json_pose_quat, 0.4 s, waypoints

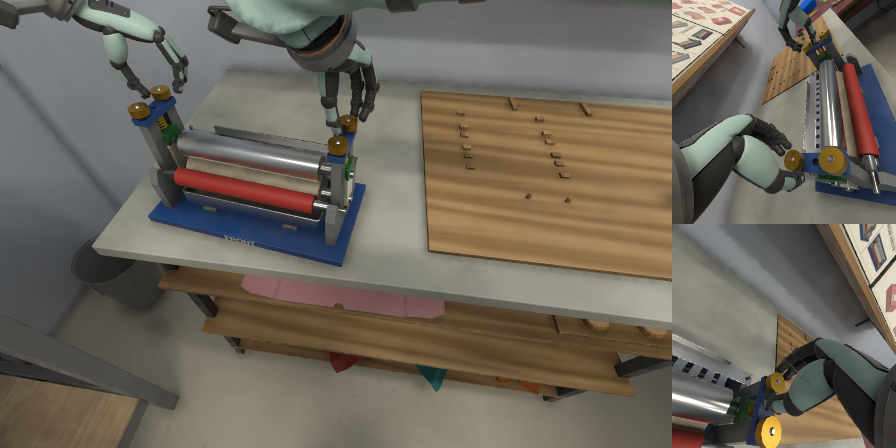R 584 -13 176, -1 -6 -100, 80 -59 3, 31, tips 12 17 105, 18 61 105, 3 60 105. L 664 255 175, -1 -1 -100, -40 92 -1, 31, tips 12 -17 104, 18 -61 105, 4 -61 105. Base. Head 0 34. Camera 235 2 401, 62 0 -78, 0 -100 0
{"right": {"position": [0.584, -0.013, 0.176], "rotation": [0.024, 0.892, 0.451, -0.018], "gripper": 0.031, "thumb": [0.012, 0.017, 0.105], "index": [0.018, 0.061, 0.105], "middle": [0.003, 0.060, 0.105]}, "left": {"position": [0.664, 0.255, 0.175], "rotation": [0.004, 0.205, -0.979, 0.005], "gripper": 0.031, "thumb": [0.012, -0.017, 0.104], "index": [0.018, -0.061, 0.105], "middle": [0.004, -0.061, 0.105]}, "base": [0.000, 0.000, 0.000], "head": [0.000, 0.601]}

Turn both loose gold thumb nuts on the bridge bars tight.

{"right": {"position": [0.581, -0.015, 0.178], "rotation": [0.028, 0.646, 0.763, -0.006], "thumb": [0.013, 0.017, 0.105], "index": [0.018, 0.062, 0.105]}, "left": {"position": [0.663, 0.254, 0.179], "rotation": [0.000, 0.568, -0.823, 0.005], "gripper": 0.030, "thumb": [0.012, -0.018, 0.104], "index": [0.018, -0.060, 0.105]}, "base": [0.000, 0.000, -0.001]}
